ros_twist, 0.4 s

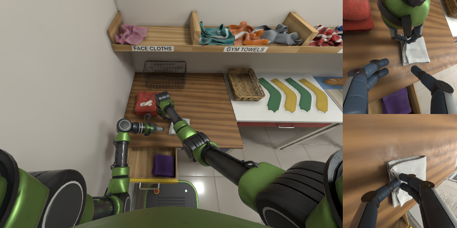R 580 -5 822, -7 -52 -85, -13 -84 53, 0, tips 0 -9 146, 12 6 148, -12 6 148. L 481 81 887, 43 -45 -78, -33 -88 33, 46, tips 0 32 145, 12 -31 147, -12 -31 146. Base. Head 0 57. Camera 103 1 1639, 54 0 -84, 0 -100 0

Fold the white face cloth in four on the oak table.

right_twist: {linear: {x: -0.001, y: 0.004, z: -0.013}, angular: {x: 0.00, y: 0.00, z: 0.02}}
right_gripper: {position: 0.000}
right_thumb: {thumb_x: 0.000, thumb_y: 0.000, thumb_z: 0.000}
right_index: {index_x: 0.000, index_y: 0.000, index_z: 0.000}
right_middle: {middle_x: 0.000, middle_y: 0.000, middle_z: 0.000}
left_twist: {linear: {x: 0.000, y: 0.000, z: 0.000}, angular: {x: 0.00, y: 0.00, z: 0.00}}
left_gripper: {position: 0.046}
left_thumb: {thumb_x: 0.000, thumb_y: 0.000, thumb_z: 0.000}
left_index: {index_x: 0.000, index_y: 0.000, index_z: 0.000}
left_middle: {middle_x: 0.000, middle_y: 0.000, middle_z: 0.000}
cmd_vel: {linear: {x: 0.000, y: 0.000}, angular: {z: 0.000}}
head: {pan: 0.00, tilt: 0.00}
